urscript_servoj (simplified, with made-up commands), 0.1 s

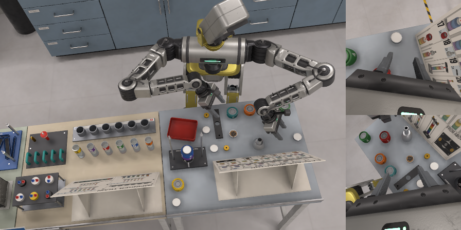R joints 99 30 -86 135 -99 61 37, 294 42 162, 17 55 -82, 96 -29 0, 74. L joints 112 60 -125 132 66 -100 -36, 356 341 68, 17 55 -82, 96 -29 0, 56. Torso joints 310. Base. Camera 1126 25 1625, -47 -12 -88, -10 99 -8
right: servoj([1.7294, 0.5305, -1.5043, 2.3579, -1.7307, 1.0691, 0.6513])
right: rq_move(83)
left: servoj([1.9474, 1.0528, -2.1770, 2.3019, 1.1578, -1.7381, -0.6295])
left: rq_move(126)
set_torso([0.310])
set_base([0.000, 0.000, 0.0000])

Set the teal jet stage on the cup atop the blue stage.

right: servoj([1.6546, 0.4332, -1.5856, 2.3190, -1.7874, 0.9796, 0.5117])
left: servoj([1.9457, 1.1837, -2.2227, 2.2424, 1.0989, -1.7203, -0.6813])
set_torso([0.308])
set_base([0.000, 0.000, 0.0001])
